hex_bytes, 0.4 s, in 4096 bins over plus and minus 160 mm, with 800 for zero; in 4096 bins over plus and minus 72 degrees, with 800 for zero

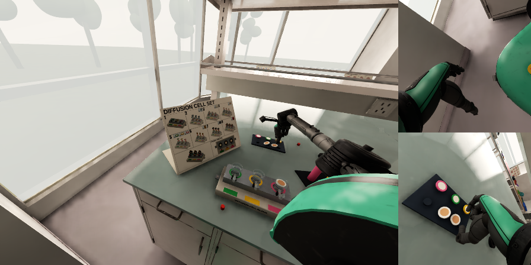R 485 445 635, 19 97 -14, 39 5 92, 25, tips 17 19 106, 17 75 107, 6 43 74, -10 40 66, -21 39 59. L -311 924 -182, -7 98 -20, 47 -14 -87, 96, tips 15 12 123, 21 -106 124, 4 -106 125, -13 -107 122, -28 -104 102. Base. Head -32 28. Camera 1343, 3 54 84, 100 -5 0

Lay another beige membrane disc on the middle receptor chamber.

806804822800800800BC1800800800800800800800800800800800800800800800800800800800800800000800800800800800800800800800800800800800800800800800800800800
